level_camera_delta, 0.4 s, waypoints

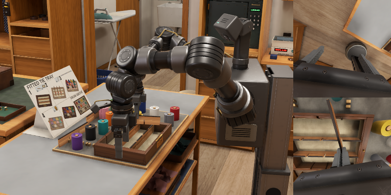R -45 768 1884, 0 100 0, 13 0 99, 4. L -75 591 1191, 0 100 0, 12 0 99, 110. Base. Camera 894, 0 34 94, 100 0 0

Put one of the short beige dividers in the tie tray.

R521504489500528500496 L500500500 B500500500
